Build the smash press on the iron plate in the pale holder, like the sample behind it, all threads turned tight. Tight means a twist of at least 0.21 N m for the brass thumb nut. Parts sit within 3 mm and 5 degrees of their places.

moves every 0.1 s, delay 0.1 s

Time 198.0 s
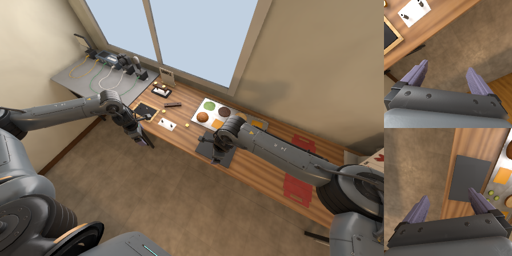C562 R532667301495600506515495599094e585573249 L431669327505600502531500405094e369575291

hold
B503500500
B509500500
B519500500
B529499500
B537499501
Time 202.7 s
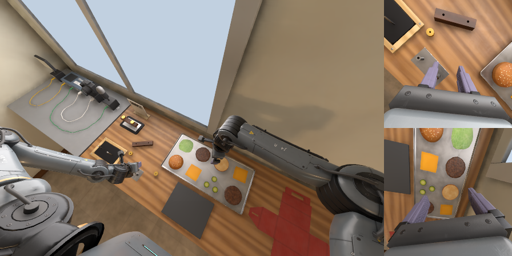C561 R530669303495600506515495599094e583574252 L412706295490590542597500523046e362588284

L490516483505480502500
L493511489504486502500
L496507492502491501500
L498503497501496501500
L500501500
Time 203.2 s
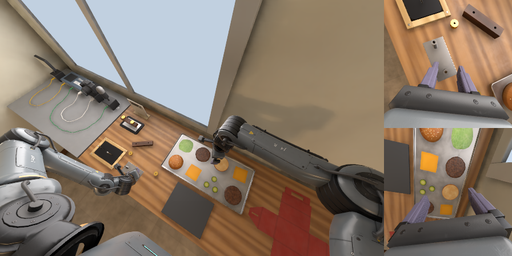C561 R530669303495600506515495599094e582575252 L408712288476587543587500549046e367596287

L500500499500500500500
hold
L500500500
hold
hold
hold
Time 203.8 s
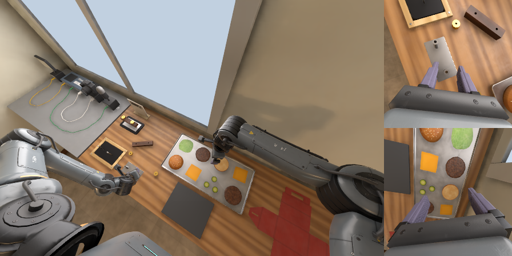C561 R530669303495600506515495599094e583575252 L407713288475587544587500550046e368597287

L501504500
L501510500
L501517499
L500522499
L500522500
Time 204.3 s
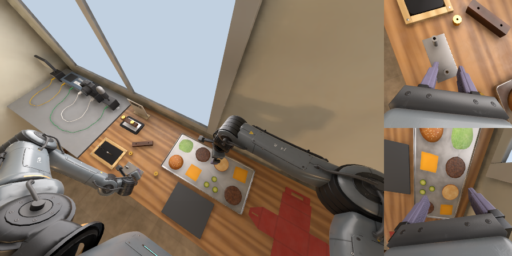C561 R530669303495600506515495599094e583575252 L408718288475587544587500550046e369600287

L500519501500500500460
L499513501500500500460
L500507501500500500460
L499502501500500500460
hold
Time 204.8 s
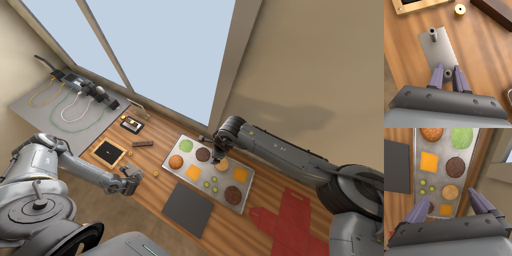C561 R530669303495600506515495599094e583575252 L407726288475586544587500550015e373606287

hold
hold
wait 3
L500496500
L499491501
L494483506
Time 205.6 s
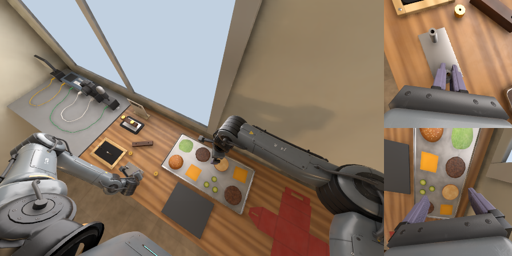C561 R530669303495600506515495599094e583575252 L407724288476587543587500550015e372605287

L488475512
L480470520
L474468527
L471467531
L469468532
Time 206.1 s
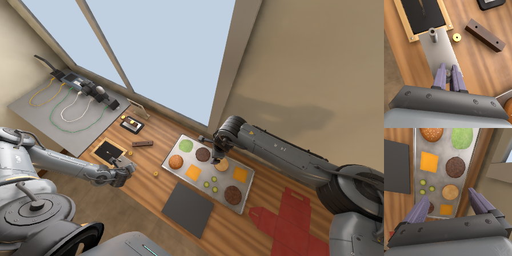C561 R530669303495600506515495599094e583575252 L398710298476587543587500550015e363590284

L468473533500499501500
L466480534
L464489537
L463497538
L465502536
